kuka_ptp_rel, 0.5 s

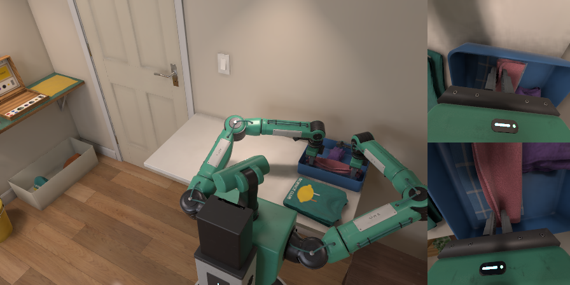R joints 128 46 -121 96 -69 81 -48, 619 -296 820, 10 0 -99, 99 1 10, 13. L joints 113 2 -100 73 108 -86 -21, 618 -97 819, 13 1 -99, 99 -1 13, 12. Torso joints 319. Base. Camera -667 -319 1952, 66 41 -63, 48 -87 -5

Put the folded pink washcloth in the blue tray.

R: PTP_REL {A1 1.39, A2 2.04, A3 -0.47, A4 4.03, A5 -0.88, A6 -0.68, A7 2.00}
R: GRIP(38.9)
L: PTP_REL {A1 0.60, A2 1.10, A3 0.19, A4 4.21, A5 -0.52, A6 0.92, A7 3.25}
L: GRIP(44.3)
SET_torso({t1 -1.8})
